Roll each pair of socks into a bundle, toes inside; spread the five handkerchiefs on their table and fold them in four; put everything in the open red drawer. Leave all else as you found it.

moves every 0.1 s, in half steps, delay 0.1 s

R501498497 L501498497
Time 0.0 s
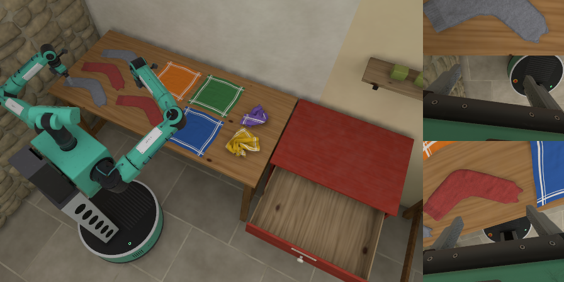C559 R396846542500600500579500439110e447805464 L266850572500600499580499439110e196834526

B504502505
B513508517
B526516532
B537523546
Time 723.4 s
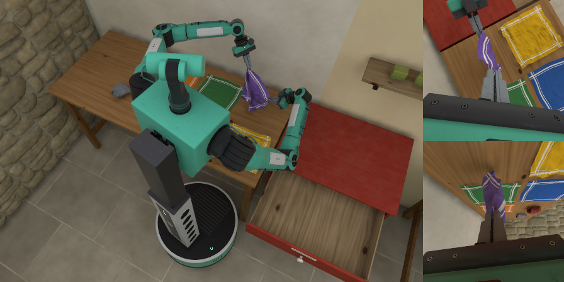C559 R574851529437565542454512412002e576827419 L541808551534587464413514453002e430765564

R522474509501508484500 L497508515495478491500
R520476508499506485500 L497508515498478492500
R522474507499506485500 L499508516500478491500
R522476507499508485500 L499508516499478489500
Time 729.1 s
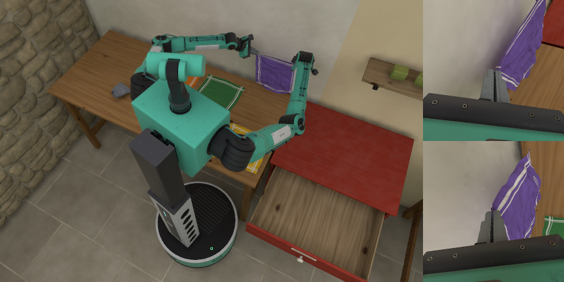C559 R610826570507580560450555433002e582798447 L556828598573563526495543410002e426781561

R495526489 L495526489
R494532485 L494532485501500502500
R494532483 L492534484502500504500
R493534481 L492534484
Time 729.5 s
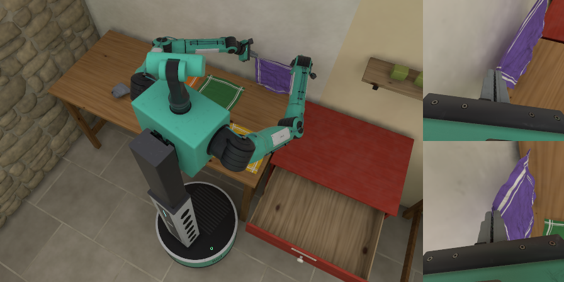C559 R610831569507579561449555434002e581802445 L556833597572564527495544410002e426784560

R491534478 L490534480504498503500
R487534475502500499500e500522478 L487532475505498504500
R485532470 L485532470505498506500
R483534462502500499500 L482534464505498506500
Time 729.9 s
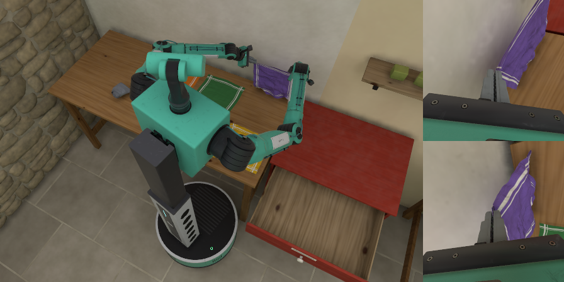C559 R608840565508579561450556434002e581808440 L553842593570565529494546411002e425788559

R480534456504500498500 L479534459506498504500
R476534454 L476534454506498504500
R474536450502502499500 L473536451505498504500
R474536450 L473538451505498504500
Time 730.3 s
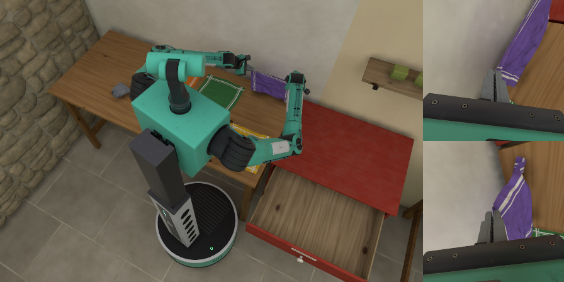C559 R603848556509578562450558435002e581816430 L549850584568566532493549413002e421794556

R474536448503500501500e497530450 L474538450505498504500
R474536448e498528447 L474536450505498504500
R475538447502500499500e492528450 L474536450505498506500
R474538450e490526454 L475538452505500506500
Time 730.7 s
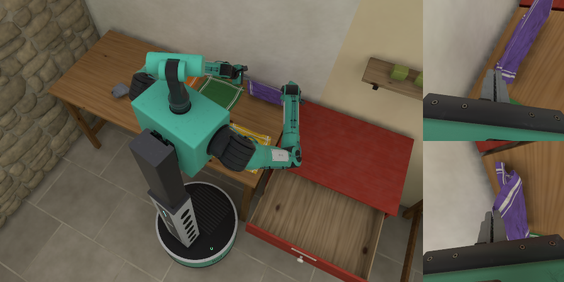C559 R598856545509577564450559437002e580824418 L544859573565568535493551415002e417801553

R474538453502500499500e488524454 L475540452505500506500
R475542452501500497500e488524454 L474542453505498506500
R474542450500500496500e487522453 L475542452505498506500
R474542450e485522454 L474542450506498508500
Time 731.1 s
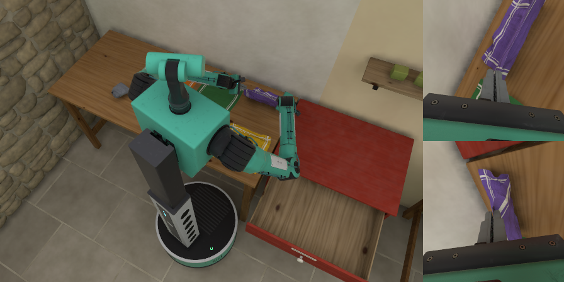C559 R593864536510576564450560437002e577829406 L539866564562569537490554416002e414807549

R474542448501502497500e483520453 L472544449506498508500
R474544448501502497500 L472546449506500508500
R474542450501500497500 L475544452506500508500
R475542452500500496500 L476542454506498508500e504524482
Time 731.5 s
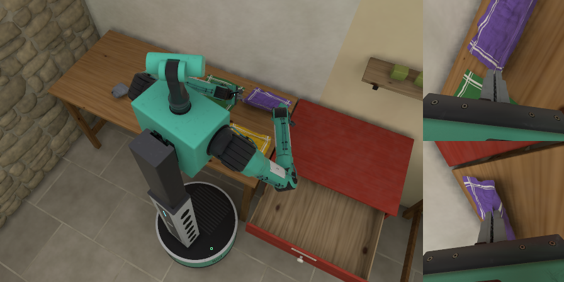C559 R587875524513575564451561438002e574834395 L533878552557571541488557419002e413813544

R478538457 L478540457506498508500
R479538459501500497500 L477538460506498508500
R481534463501500497500 L479534464504500507500
R483532466498500496500 L483532466504500507500
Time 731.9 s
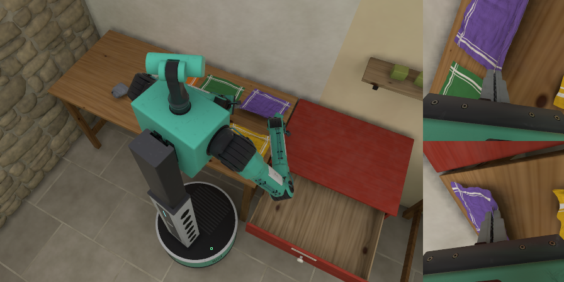C559 R582884515515575565453563438002e569838386 L528887543553572545485560422002e413819540

R485530470498500496500e491504478 L485530470504500507500
R485530470e492504480 L484530472504500507500
R486526473499500498500e488504481 L485528474504500507500
R487524475498500496500e488506486 L488524477504500507500
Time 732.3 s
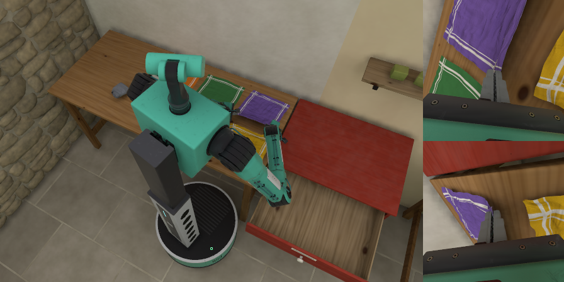C559 R579891508516575564454563437002e566839380 L525893537550573546482561423002e413823536

R493512486 L493512486
R497504495 L495504494
hold
R497498499
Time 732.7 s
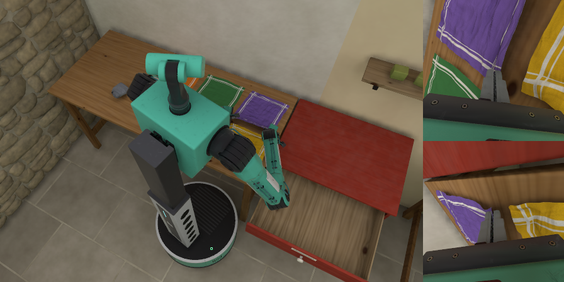C559 R577895505517575563455563437002e565840377 L523897533547574548479562424002e414825534

hold
R500496500500500500507 L500498500500500500510
R503494505498500501500 L503496505498500501507
R505494509498500501508 L504494507498500501513
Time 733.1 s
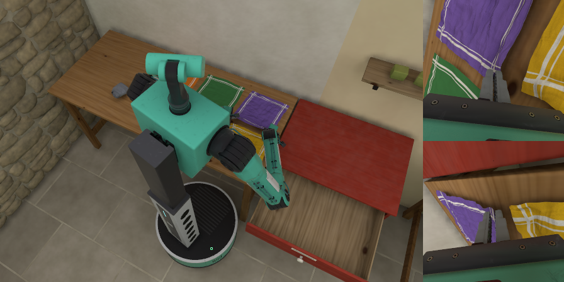C559 R577895505517576563455563437008e565840377 L523897533547574548479562424009e414825534

R501494506498500501500 L504492507498500501500
R499492503496500502508 L502492504496500502513
R500490500 L500490500
R499492498496498502500 L498492496496502502500
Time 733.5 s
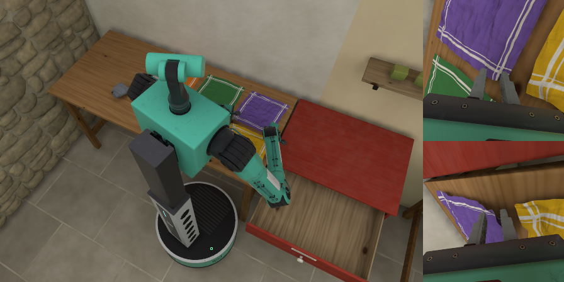C559 R578893506516577562454561435024e566839379 L524896534546576546479560423024e415824536

R495494491488496504500 L495492491490504507500
R492492484482496505504 L492494484486504512504
R488492477480498506500 L487494480484506513500
R486492478481498507500 L485492476484506513500
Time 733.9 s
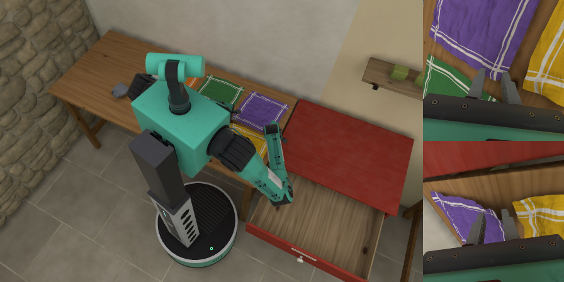C559 R577892504513583554454553429028e568838381 L523895532542582539473552419028e415822538

R487490480481496507500 L489490479487504514500
R492486484480496506500 L492488484485504514500e516480519
R498482492478498505500 L495482491484504517500e523474522
R499478498478498505503 L497478499485504519503
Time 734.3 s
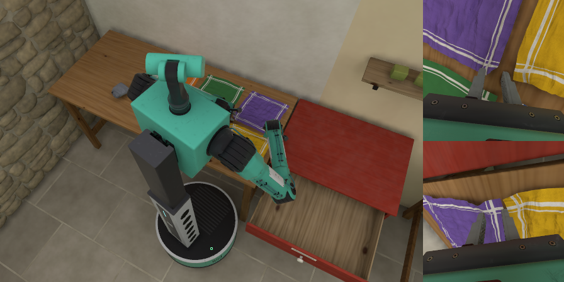C559 R575890500508591542454540421028e572836383 L520893529534590528466539415028e416818541

R500472504478498505500 L502472504485502519500
R504464507475498504500e522482556 L504464507486502521500
R505456511475498504500e523478562 L505456511486504521500
R508452516477500503500e519476567 L507452514483504520500
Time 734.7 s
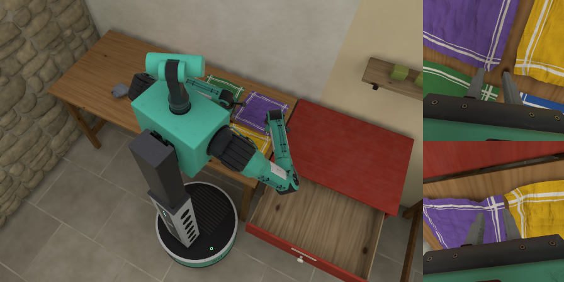C559 R576883502504597525454524415031e575833393 L521886530521596517459524412031e422812545

R510446520477498503500 L509446518483502520500
R513442525478498505500 L512440523486502521500
R514438531476498506500 L515438528486504521500
R512444528479498504500 L514444527487502518500
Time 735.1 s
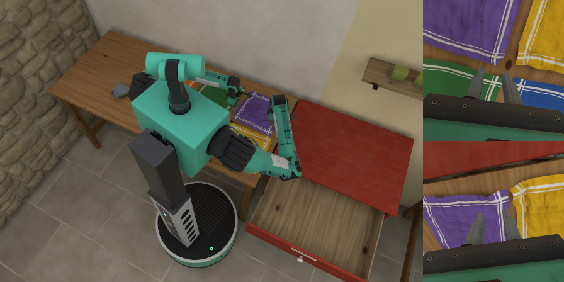C559 R578872507501600507454507411031e579828407 L524874535506600505455507411031e429805550

R507468514489500501500 L507468514
R501490502 L501490502
hold
hold
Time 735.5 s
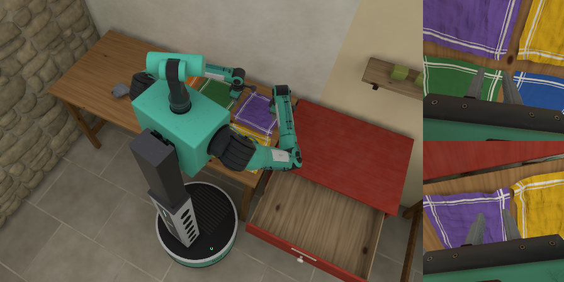C559 R580866510500600500454500411031e580824417 L526869538500600500455500411031e434801551

R500500496 L499500498
R503500489 L504500494500502500500 B502501502
R506500481500502500500 L508500485 B504503505
R509498473500504500500 L511498478500502500500 B505504508
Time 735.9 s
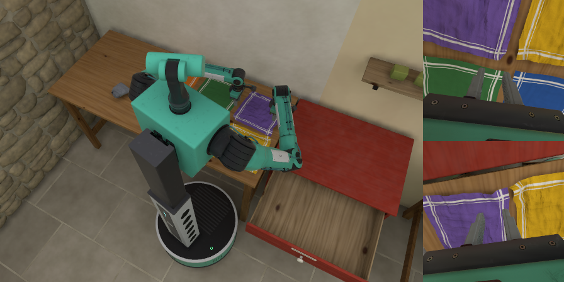C559 R580866509500600500455500411031e580824416 L526869538500600500454500411031e434801551

R511498465500504500500 L515500472500504500500 B507505510
R513498455500504500500 L518498464500506500500 B509507512
R517500449500506500500 L520498460500506500500 B510508514
R517498446500506500500 L523498457500506500500 B511508515
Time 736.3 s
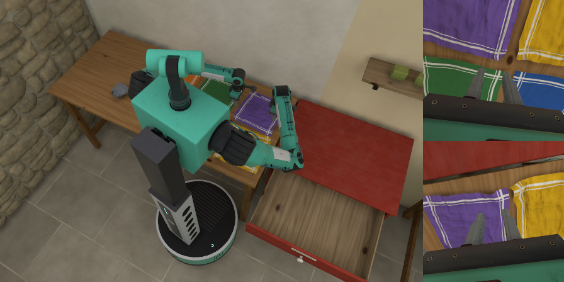C559 R580866509500600500454500411031e582825417 L526869538500600500454500411031e435803553

R517498442500506500500e518498448 L524498454500506500500 B512509516
R518498439500508500500e519496445 L526498451500506500500 B512509517
R519498441500508500500 L525498451500506500500 B512509517
R517498442500506500500 L524498454500508500500 B512509516
